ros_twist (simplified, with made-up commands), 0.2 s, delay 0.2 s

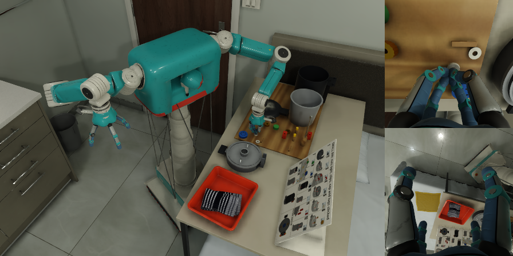R 320 -495 450, 0 0 -100, 0 100 0, 126, tips 0 -73 123, 72 0 123, 0 72 123, -72 0 123. L 359 257 39, 0 -1 -100, 96 -30 0, 0, tips 0 7 124, 8 0 124, 0 -5 120, -3 0 122. Base. Camera 1149 -697 1239, -59 40 -70, 59 81 -3

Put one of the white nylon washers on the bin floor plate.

right_twist: {linear: {x: 0.000, y: 0.000, z: 0.000}, angular: {x: 0.00, y: 0.00, z: 0.00}}
right_gripper: {position: 0.126}
right_thumb: {thumb_x: 0.000, thumb_y: 0.000, thumb_z: 0.000}
right_index: {index_x: 0.000, index_y: 0.000, index_z: 0.000}
right_middle: {middle_x: 0.000, middle_y: 0.000, middle_z: 0.000}
right_ring: {ring_x: 0.000, ring_y: 0.000, ring_z: 0.000}
left_twist: {linear: {x: 0.011, y: -0.001, z: 0.092}, angular: {x: 0.00, y: 0.00, z: 0.35}}
left_gripper: {position: 0.000}
left_thumb: {thumb_x: 0.000, thumb_y: 0.058, thumb_z: 0.059}
left_index: {index_x: 0.060, index_y: 0.000, index_z: 0.083}
left_middle: {middle_x: 0.000, middle_y: -0.061, middle_z: 0.078}
left_ring: {ring_x: -0.062, ring_y: 0.000, ring_z: 0.089}
cmd_vel: {linear: {x: 0.000, y: 0.000}, angular: {z: 0.00}}
